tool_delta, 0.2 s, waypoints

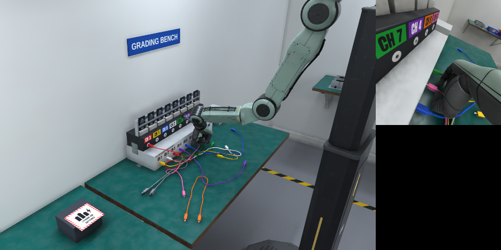R 63 841 1444, -26 97 3, 63 14 77, 7, tips 22 38 129, 23 77 131, 8 52 90, -13 49 80. Base. Camera 860, 1 45 90, 100 -2 0

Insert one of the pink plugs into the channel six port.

R500500500500500500501t500497500i501495500m500500500r500500500
